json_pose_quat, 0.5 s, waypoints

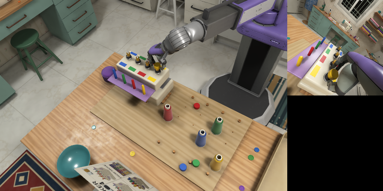R 703 -226 255, -1 1 -100, -2 -100 -1, 38, tips 15 21 122, 24 74 123, 7 74 122, -8 31 78, -18 32 70. Base. Camera 1230 266 1037, -37 -45 -81, -65 75 -11
{"arm": {"position": [0.703, -0.226, 0.255], "rotation": [0.004, -1.000, 0.008, 0.004], "gripper": 0.038, "thumb": [0.015, 0.021, 0.122], "index": [0.024, 0.074, 0.123], "middle": [0.007, 0.074, 0.122], "ring": [-0.008, 0.031, 0.078], "little": [-0.018, 0.032, 0.070]}, "base": [0.000, 0.000, 0.000]}

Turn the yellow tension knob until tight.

{"arm": {"position": [0.702, -0.226, 0.256], "rotation": [-0.001, -0.977, -0.211, 0.000], "gripper": 0.031, "thumb": [0.015, 0.025, 0.122], "index": [0.024, 0.070, 0.123], "middle": [0.006, 0.070, 0.122], "little": [-0.018, 0.032, 0.071]}}
